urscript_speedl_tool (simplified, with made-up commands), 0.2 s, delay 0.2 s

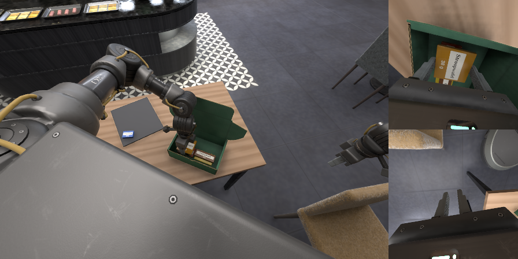R 563 579 208, 0 100 0, -92 0 -39, 20. L -39 693 340, 1 100 2, 39 -2 92, 81. Base. Head 26 58. Camera 749, 0 85 53, 100 0 0

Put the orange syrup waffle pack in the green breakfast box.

right: speedl(in_tool([0.000, 0.000, 0.000, 0.00, 0.00, 0.00]), a=5)
right: rq_move(208)
left: speedl(in_tool([-0.001, 0.000, 0.018, -0.02, 0.01, 0.00]), a=5)
left: rq_move(71)
set_base([0.000, 0.000, 0.00])
set_head([0.00, 0.00])
